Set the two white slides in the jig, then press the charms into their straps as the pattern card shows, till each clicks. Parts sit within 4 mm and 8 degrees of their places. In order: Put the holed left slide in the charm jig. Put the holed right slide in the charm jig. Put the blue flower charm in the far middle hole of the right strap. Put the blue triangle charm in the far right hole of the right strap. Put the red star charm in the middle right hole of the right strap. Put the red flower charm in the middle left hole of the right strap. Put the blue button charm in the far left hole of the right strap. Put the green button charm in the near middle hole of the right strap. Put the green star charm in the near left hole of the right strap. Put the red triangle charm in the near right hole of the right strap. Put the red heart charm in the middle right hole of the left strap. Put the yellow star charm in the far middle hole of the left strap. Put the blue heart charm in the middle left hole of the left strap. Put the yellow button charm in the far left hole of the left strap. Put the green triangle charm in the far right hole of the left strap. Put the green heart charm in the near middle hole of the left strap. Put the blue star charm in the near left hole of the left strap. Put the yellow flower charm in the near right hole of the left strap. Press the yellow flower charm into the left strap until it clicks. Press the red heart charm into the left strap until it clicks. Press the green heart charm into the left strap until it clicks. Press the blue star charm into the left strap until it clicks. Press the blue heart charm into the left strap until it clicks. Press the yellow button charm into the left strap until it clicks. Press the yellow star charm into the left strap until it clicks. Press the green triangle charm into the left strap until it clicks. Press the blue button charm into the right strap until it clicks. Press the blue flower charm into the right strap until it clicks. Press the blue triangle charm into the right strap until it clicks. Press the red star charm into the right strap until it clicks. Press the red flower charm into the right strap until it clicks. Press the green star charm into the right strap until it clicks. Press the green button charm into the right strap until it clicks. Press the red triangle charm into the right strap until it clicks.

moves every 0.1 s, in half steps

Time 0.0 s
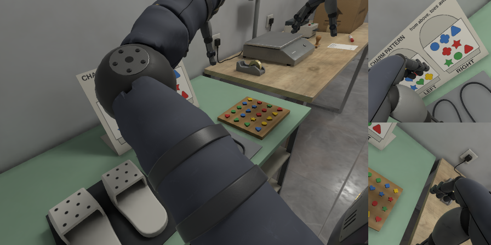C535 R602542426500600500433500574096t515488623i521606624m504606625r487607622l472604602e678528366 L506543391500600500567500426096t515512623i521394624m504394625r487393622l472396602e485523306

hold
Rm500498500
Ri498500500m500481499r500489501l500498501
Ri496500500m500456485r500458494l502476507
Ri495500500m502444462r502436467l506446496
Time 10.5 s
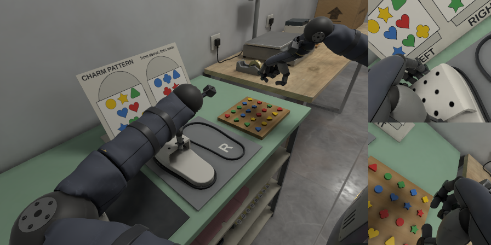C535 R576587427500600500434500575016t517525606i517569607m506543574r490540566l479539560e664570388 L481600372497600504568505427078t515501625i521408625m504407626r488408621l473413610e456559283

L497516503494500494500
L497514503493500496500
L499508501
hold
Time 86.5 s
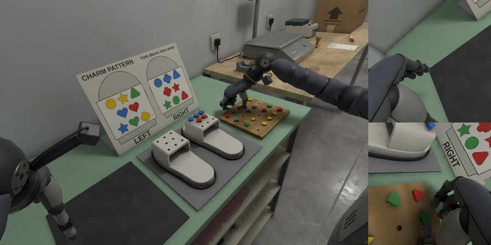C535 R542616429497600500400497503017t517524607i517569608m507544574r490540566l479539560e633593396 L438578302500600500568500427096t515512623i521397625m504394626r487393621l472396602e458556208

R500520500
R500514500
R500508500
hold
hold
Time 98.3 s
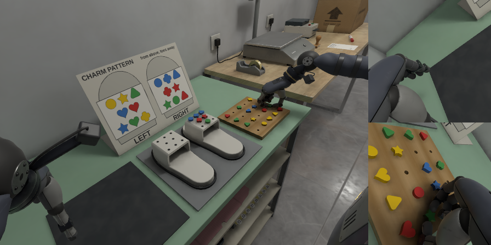C535 R581618434497600501402497518010t517528606i518562608m507544574r490540566l479539560e669571384 L437578302500600500568500427096t515512623i521397625m504394626r487393621l472396602e458556208

Rt500501499m500500497r500500497l500500497
Rt500504499i500497499
Rm500500497r500500497
Rm500500497r500500497l501501498
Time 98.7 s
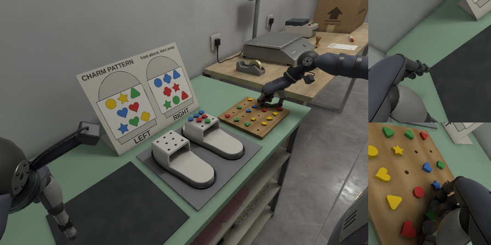C535 R581618434497600501402497518008t517530606i518562608m507544570r491540562l479539557e669571384 L438578302500600500568500427096t515512623i521397625m504394626r487393621l472396602e458556208

R500496500i501496499m500500497l501501498
R500490500m500500497r500500497l500501498
R500484500m500500497r499501498l500500498
R497480497
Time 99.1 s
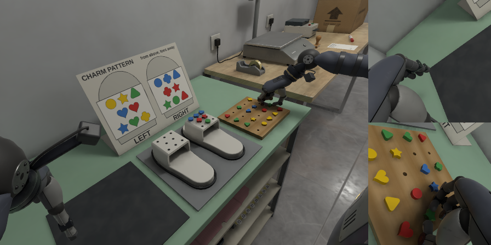C535 R581616434497600501402497518008t518531606i518563608m507544566r490541559l479540554e669571384 L438578302500600500568500427096t515512623i521397625m504394626r487393621l472396602e458556208

R485474490r499501499l500501498
R466466479
R444464465
R426464452
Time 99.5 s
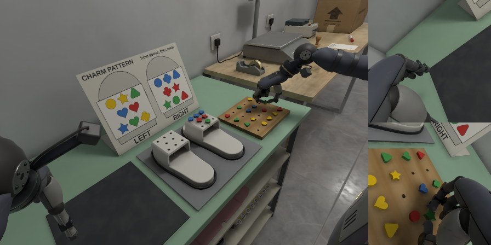C535 R574610430497600501402497518008t518531606i518563608m507544566r490541559l478541553e666575386 L438577302500600500568500427096t515512623i521397625m504394626r487393621l472396602e458556208

R415464446
R411466444
R409470443
R409472443
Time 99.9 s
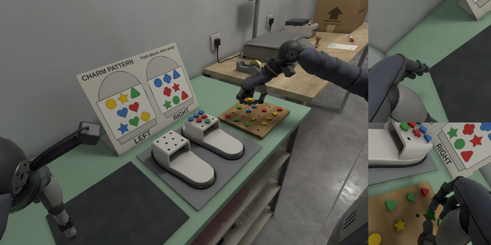C535 R553602417497600501402497518008t518531606i518563608m507544566r490541559l478541553e650585393 L438578302500600500568500427096t515512623i521397625m504394626r487393621l472396602e458556208

R409474443
R408476441
R409478440
R409478440
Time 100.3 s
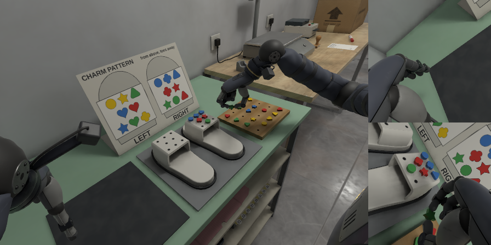C535 R533597404497600501402497518008t518531606i518563608m507544566r490541559l478541553e629590399 L437578302500600500568500427096t515512623i521397625m504394626r487393621l472396602e458556208

R408482441
R409486443
R416492447
R427498453
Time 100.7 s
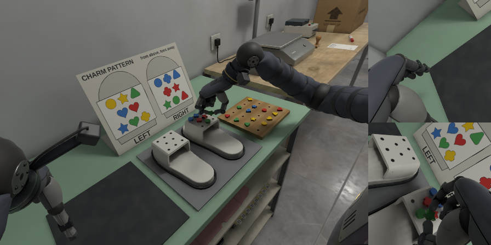C535 R514594393498600501402498518008t518531606i518563608m507544566r490541559l478541553e607590400 L437578302500600500568500427096t515512623i521397625m504394626r487393621l472396602e458556208

R448508466
R469514480
R487510490
hold
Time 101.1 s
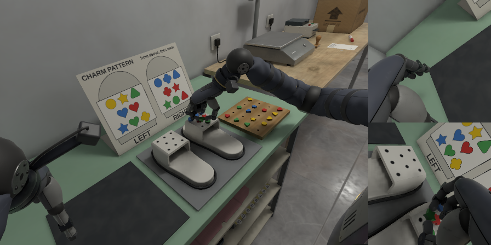C535 R508596389497600501402497519008t518531606i518563608m507544566r490541559l478541553e599591398 L438578302500600500568500427096t515512623i521397625m504394626r487393621l472396602e458556208

hold
hold
hold
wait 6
R499510501
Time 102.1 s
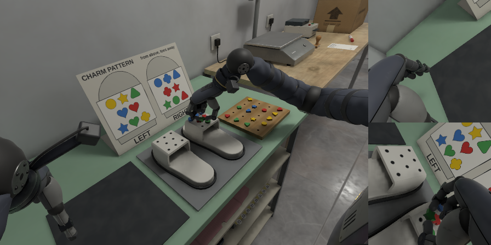C535 R508596389497600501402497518008t518531606i518563608m507544566r490541559l478541553e599591398 L437578302500600500568500427096t515512623i521397625m504394626r487393621l472396602e458556208

R500522503500502500500
R501524501
R500516500500502500500
R500514500
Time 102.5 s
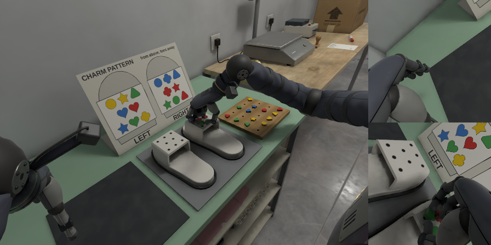C535 R507601389497600501402497520008t518531606i518563608m507544566r490541559l478541553e601593398 L438578302500600500568500427096t515512623i521397625m504394626r487393621l472396602e458556208

R500512500
R500508500
hold
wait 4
Rt500501500i500497499
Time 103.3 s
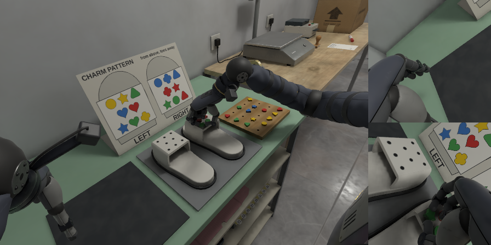C535 R507602389497600500402497520008t518531606i518563608m507544566r490541559l478541553e601594397 L437578302500600500568500427096t515512623i521397625m504394626r487393621l472396602e458556208

Rt500501500i500499500
R500502500t500499500i500501500
Rt500497500i500503500
Rt500496500i500504499
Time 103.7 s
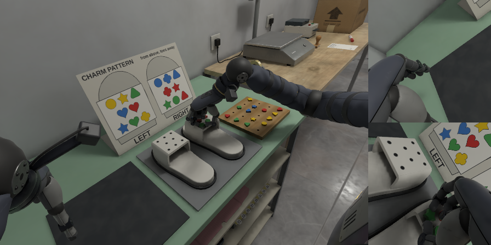C535 R507603389497600501402497520010t518529606i518564608m507544566r490541559l478541553e601594397 L438578302500600500568500427096t515512623i521397625m504394626r487393621l472396602e458556208

Rt499494501i499505499m500500501r500500501l500500501
Rt499497500m500500505r500499504l500500503
Rm500500506r500499505
R500498500m499500506l500500503
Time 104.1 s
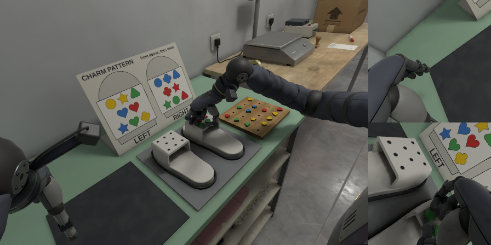C535 R507603389497600501402497520017t517525607i517569607m507544570r490540562l478541555e601594397 L437578302500600500568500427096t515512623i521397625m504394626r487393621l472396602e458556208

R500496500m499500504r500499503l501498503
R500488500r500500502l501498503
R501478499r500500502l501499503
R504472504500502500500
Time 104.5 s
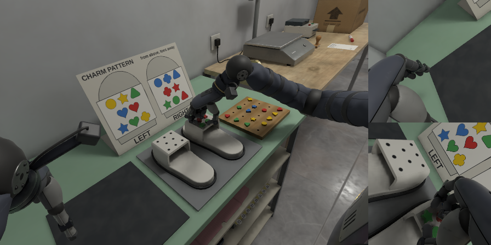C535 R507600389497600501402497520016t517525606i517569607m506544574r490540565l479539558e600593398 L437578302500600500568500427096t515512623i521397625m504394626r487393621l472396602e458556208

R511476514500508500500m500500501l500500501
R522484526500518500500
R529492536500528500500
R534498542500536500500
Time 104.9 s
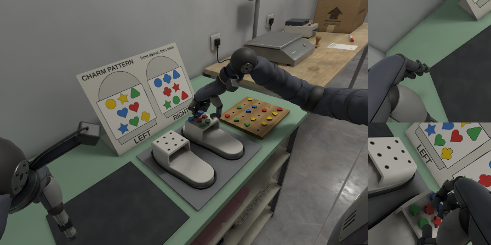C535 R512596394497600501405497532016t517525606i517569608m506543574r490540566l478539559e603591399 L437578302500600500568500427096t515512623i521397625m504394626r487393621l472396602e458556208

R537502547500540500500
R539504549500538500500
R540508550500538497500
R540512550500538497500
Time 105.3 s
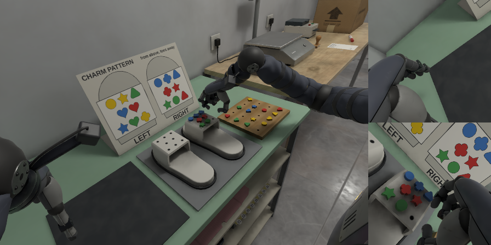C535 R519597403497600501416497554016t517525606i517569608m506543574r490540566l478539559e610591399 L437578302500600500568500427096t515512623i521397625m504394626r487393621l472396602e458556208

R539516549500538500500
R539520549500540500500
R536524546500540500500
R533530543501538499500
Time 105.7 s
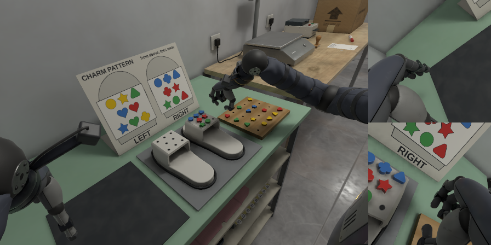C535 R528602415498600501439498579016t517525606i517569608m506543574r490540566l478539559e615592399 L438578302500600500568500427096t515512623i521397625m504394626r487393621l472396602e458556208

R528536535501538499500
R521536524500538500500
R512534516500538500500e494510494
R507530510501536499500
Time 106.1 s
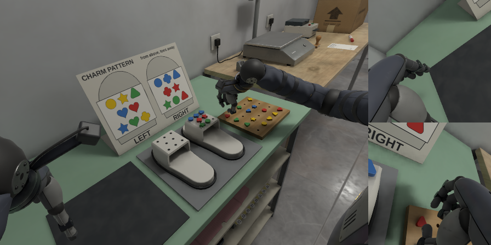C535 R533609421499600502463498593016t517525606i517569608m506543574r490540566l478539559e617595398 L438577302500600500568500427096t515512623i521397625m504394626r487393621l472396602e458556208

R504522504501526499500
R501516501500516500500
hold
hold
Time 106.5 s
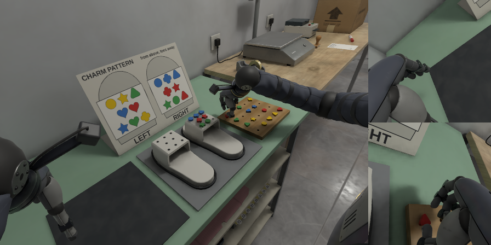C535 R534613422499600502477498597016t517525606i517569608m506543574r490540566l478539559e615597397 L437578302500600500568500427096t515512623i521397625m504394626r487393621l472396602e459556208

hold
hold
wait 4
R500512500
R499522499500502500500
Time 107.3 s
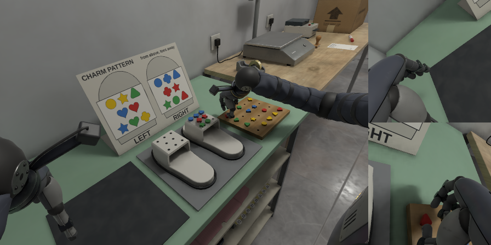C535 R534614421500600502477498597016t517525606i517569608m506543574r490540566l478539559e615597397 L437578302500600500568500427096t515512623i521397625m504394626r487393621l472396602e459556208

R501524499
R501520499
R500514500
R500508500
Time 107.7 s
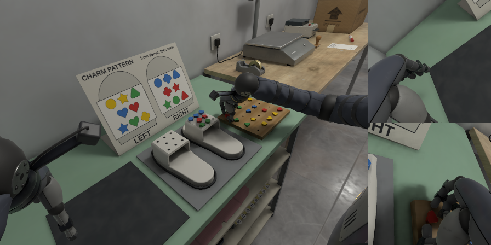C535 R534618421500600502477498597016t517525606i517569608m506543574r490540566l478539559e616599396 L438578302500600500568500427096t515512623i521397625m504394626r487393621l472396602e459556208

hold
hold
hold
Rt501500500
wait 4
Rt500505500i500495500
hold
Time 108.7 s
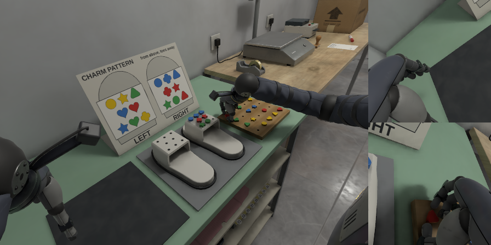C535 R534618421500600502477498597013t517527606i517567608m506543574r490540566l478539559e616599396 L438578302500600500568500427096t515512623i521397625m504394626r487393621l472396602e459556208

hold
Ri500495500
hold
Ri500498500
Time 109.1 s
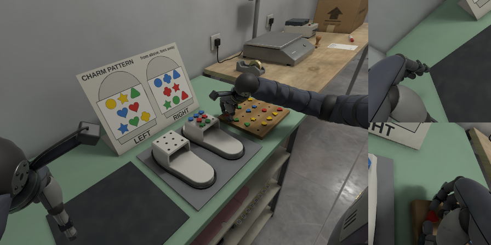C535 R534618421499600502477498597009t517530606i518563608m506543574r490540566l478539559e616599396 L438578302500600500568500427096t515512623i521397625m504394626r487393621l472396602e459556208

Rt500499499i500499499m500500499
Rt500501499i500498499m500500497r500500497l501500497
hold
Rt501503499i501496499m500500497
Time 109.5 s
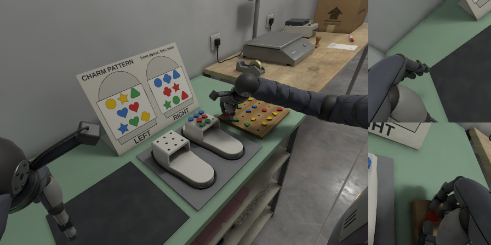C535 R534618421500600502477498597008t517530606i518563607m506543572r490540563l479539557e616599396 L437578302500600500568500427096t515512623i521397625m504394626r487393621l472396602e459556208

R500496500m500500497r500500497l501500498
R500492500m500500497l500500498
R500488500t500501500i500498500m500500497l500501498
R500484500i500498499r500501499
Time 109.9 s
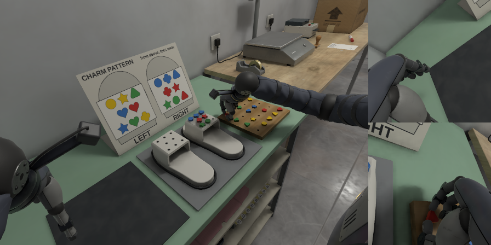C535 R534617421500600502477498597008t518531606i518563608m506543568r490540561l479540555e615599396 L437578302500600500568500427096t515512623i521397625m504394626r487393621l472396602e459556208

R496474496
R492462489
R482450476
R471442458
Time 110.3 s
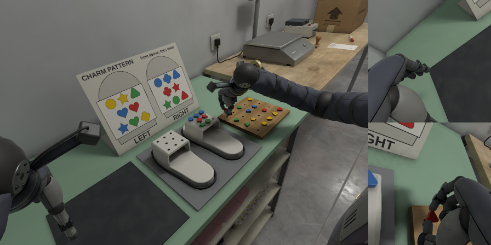C535 R531608418499600502477498597008t518530606i518563608m506543567r490541561l479540554e611596397 L438577302500600500568500427096t515512623i521397625m504394626r487393621l472396602e459556208

R460438444e439462511
R453440434500498500500e446424524
R453448434e453404526
R459462440e459410518
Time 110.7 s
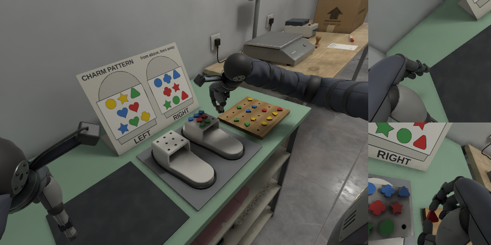C535 R521596404499600503477497597008t518530606i518563608m506543567r490541561l479540554e599583401 L437578302500600500568500427096t515512623i521397625m504394626r487393621l472396602e458556208

R468484453e465436506
R478506468t499501499i500497499e480462502
R489512486t500502499i501496499r500501499e493482501
hold
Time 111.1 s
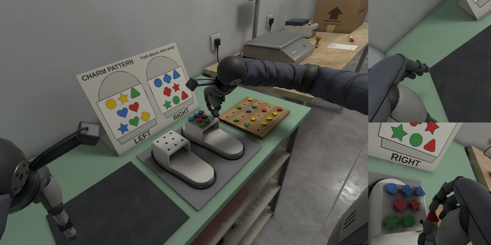C535 R517596398500600503477497597007t518531606i518563608m506543567r490541560l479540554e594573402 L437578302500600500568500427096t515512623i521397625m504394626r487393621l472396602e458556208

R500502500
Ri500497499
hold
hold
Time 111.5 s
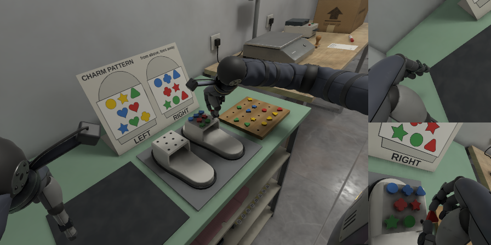C535 R517596398499600502477498597007t518531606i518563608m506543567r490541560l479540554e594573402 L437578302500600500568500427096t515512623i521397625m504394626r487393621l472396602e458556208

hold
hold
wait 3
R501510501500496500500e507500502
R501522501500492500500e515496505
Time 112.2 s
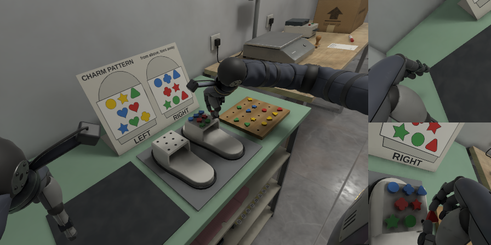C535 R517597398499600502475498597007t518531606i518563608m506543567r490541560l479540554e595573402 L437578302500600500568500427096t515512623i521397625m504394626r487393621l472396602e458556208

R503522500500492500500e515494505
R500516500e508492503
R500514500500500500500e506488503
R500514500t499501499m500500501r500500501e506490503
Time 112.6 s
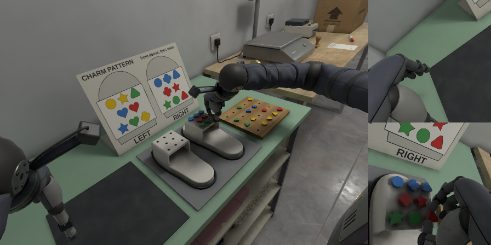C535 R517602399499600502472498596007t518531606i518563608m506543567r490541560l479540554e597571403 L437577302500600500568500427096t515512623i521397625m504394626r487393621l472396602e458556208

hold
hold
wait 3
Rt500501500i501498499
R500502500t500501500i500499500
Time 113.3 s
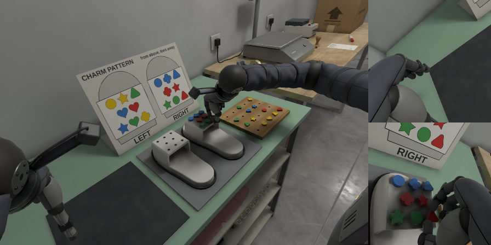C535 R517602398499600502472498596007t518531606i518563608m506543568r490541561l479540554e598571403 L437578302500600500568500427096t515512623i521397625m504394626r487393621l472396602e459556208

Rt500499500i500501500
Rt500497500i499503500
Rt500496500i500504499
Rt499494501i499505499m500500501r500500501l500500501
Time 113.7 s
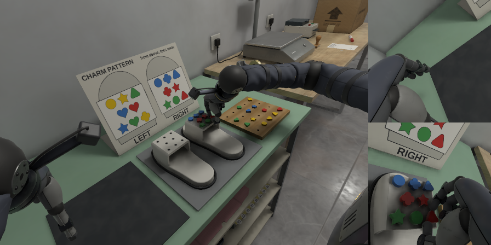C535 R517602398499600502473498596011t518528606i517565608m506543568r490541561l479540554e597571403 L437578302500600500568500427096t515512623i521397625m504394626r487393621l472396602e458556208

Rt499497500m500500503r500500502l500499502
Rm500500504r500499503l500499504
Rm500500504r500499503l501499503
R500496500m500500503r500499503e501492501
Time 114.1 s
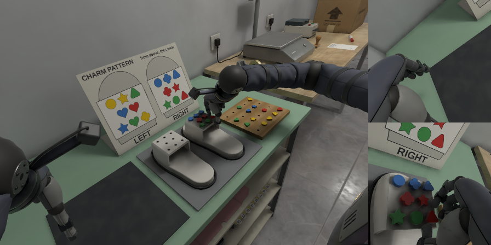C535 R517602398499600502473498596016t517525607i517569608m506543572r490541564l478539558e597571403 L437578302500600500568500427096t515512623i521397625m504394626r487393621l472396602e458556208

R501490501l500500502e503484503
R501478501e500480503
R507472502500498500500r500500501l500500501
R524476508500492500500
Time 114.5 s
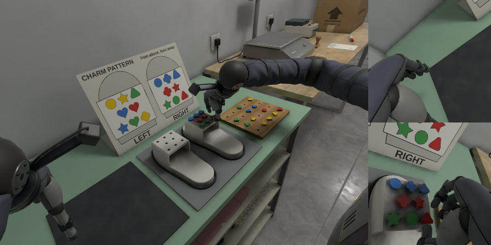C535 R517599399499600502472497596016t517525606i517569608m506543574r490540566l478539560e598567404 L437578302500600500568500427096t515512623i521397625m504394626r487393621l472396602e458557208

R545488518500482500500
R563500525500472500500
R576506530500464500500
R580510531500462500500
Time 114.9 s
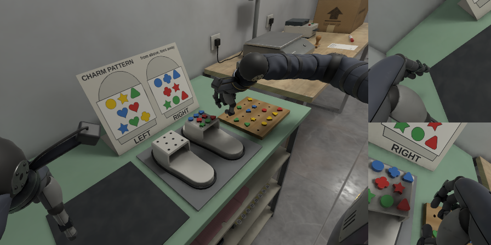C535 R530598403499600503454497589016t517525606i517569608m506543574r490540566l479539560e617568405 L437578302500600500568500427096t515512623i521397625m504394626r487393621l472396602e458557208

R579514530500462500500
R577516531500462500500
R577516531500462500500
R579518533499462499500
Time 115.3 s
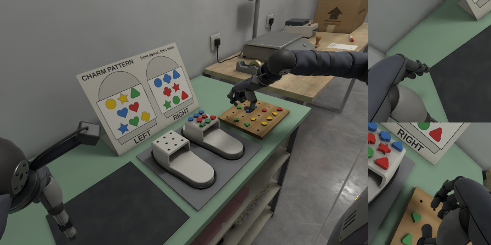C535 R544601409499600503434497575016t517525606i517569608m506543574r490540566l479539560e644567400 L437578302500600500568500427096t515512623i521397625m504394626r487393621l472396602e458557208

R580518531497462500500
R577518531499462501500
R577518531500462500500
R577520531500460500500
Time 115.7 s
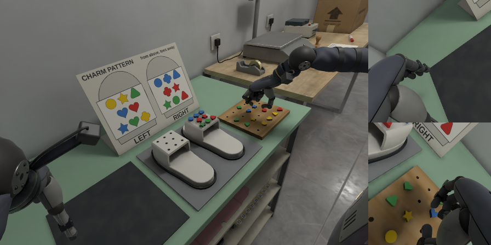C535 R564605416498600501414498550016t517525606i517569608m506543574r490540566l479539560e664563389 L438577302500600500568500427096t515512623i521397625m504394626r487393621l472396602e458557208

R577522531500460500500
R576522530500462500500
R570520527500462500500
R559518524500460500500
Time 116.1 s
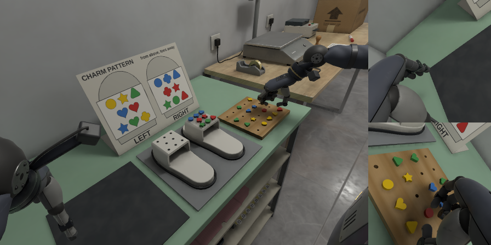C535 R580610422498600500403498524016t517525606i517569608m506543574r490540566l479539560e674558380 L438577302500600500568500427096t515512623i521397625m504394626r487393621l472396602e458557208

R546516519500464500500
R534514515500474500500
R521510508500482500500
R510506502
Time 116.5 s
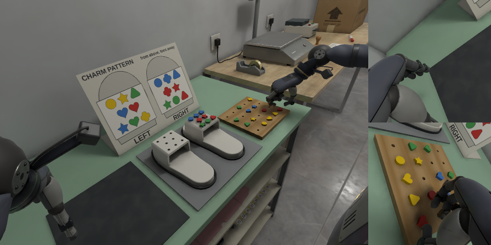C535 R588612426497600500400497504016t517525606i517569608m506543574r490540566l479539560e675558379 L438578302500600500568500427096t515512623i521397625m504394626r487393621l472396602e458557208

hold
hold
hold
hold
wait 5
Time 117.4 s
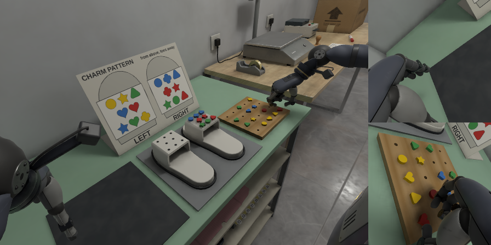C535 R588613425497600500400497503016t517525606i517569608m506543574r490540566l479539560e675558379 L438578302500600500568500427096t515512623i521397625m504394626r487393621l472396602e458557208

R500510500
R500520500500498500500
R500524500
R500520500
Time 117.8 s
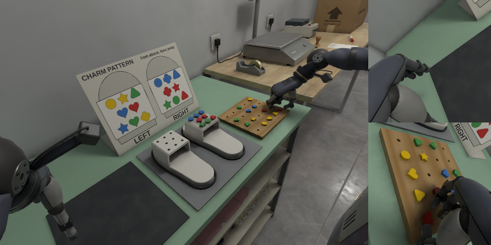C535 R588617426497600500400497502016t517525606i517569608m506543574r490540566l479539560e675558380 L438578302500600500568500427096t515512623i521397625m504394626r487393621l472396602e458557208

R500514500
R500508500
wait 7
Rt501503500i501497500
Rt501505500i501495500
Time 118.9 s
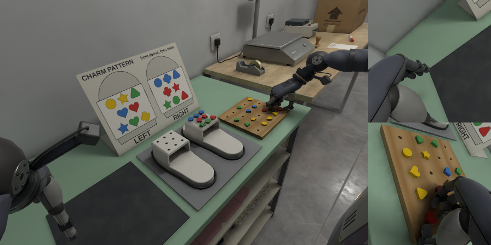C535 R588618426497600500400497502016t517525606i517569608m506543574r490540566l479539560e674559380 L438578302500600500568500427096t515512623i521397625m504394626r487393621l472396602e458557208

hold
Ri500495500
Ri500495500
Rt500501500i500495500
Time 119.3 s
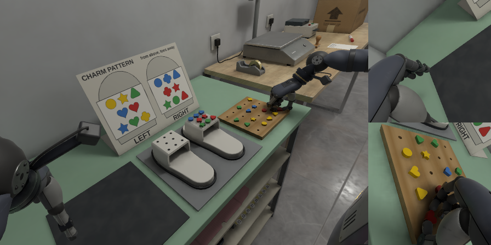C535 R588618426497600500400497502008t518530606i518563608m506543574r490540566l479539560e674559380 L438578302500600500568500427096t515512623i521397625m504394626r487393621l472396602e458557208

Rt500502500i500498500
Rt500500499i500499499
Rt500502498i501498498m500500497r500500497l500500498
Rl501500497
